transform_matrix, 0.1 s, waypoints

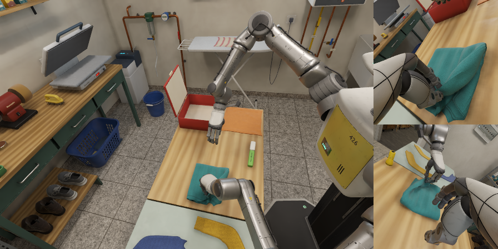R 533 -256 153, 5 13 -99, 39 91 14, 59, tips 12 13 134, 25 88 135, 7 88 135, -11 89 132. L 582 -3 57, 3 -3 -100, -56 83 -4, 0, tips 17 -42 134, 25 -59 135, 7 -57 135, -11 -53 131. Base. Camera 592 481 934, 9 -73 -67, -99 -3 -10
right matrix: -0.921 0.385 0.051 0.533 0.389 0.913 0.126 -0.256 0.002 0.136 -0.991 0.153; gripper: 0.059; thumb: 0.012 0.013 0.134; index: 0.025 0.088 0.135; middle: 0.007 0.088 0.135; ring: -0.011 0.089 0.132
left matrix: -0.827 -0.562 0.027 0.582 -0.563 0.826 -0.030 -0.003 -0.005 -0.040 -0.999 0.057; gripper: 0.000; thumb: 0.017 -0.042 0.134; index: 0.025 -0.059 0.135; middle: 0.007 -0.057 0.135; ring: -0.011 -0.053 0.131
base: 0.000 0.000 0.000

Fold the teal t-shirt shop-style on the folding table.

right matrix: -0.921 0.385 0.051 0.533 0.389 0.913 0.125 -0.257 0.002 0.135 -0.991 0.152; gripper: 0.060; thumb: 0.013 0.013 0.134; index: 0.025 0.089 0.135; middle: 0.007 0.089 0.135
left matrix: -0.763 -0.643 0.060 0.575 -0.646 0.761 -0.062 0.003 -0.005 -0.086 -0.996 0.056; thumb: 0.018 -0.052 0.130; index: 0.024 -0.053 0.133; middle: 0.007 -0.053 0.134
base: 0.000 0.000 0.001
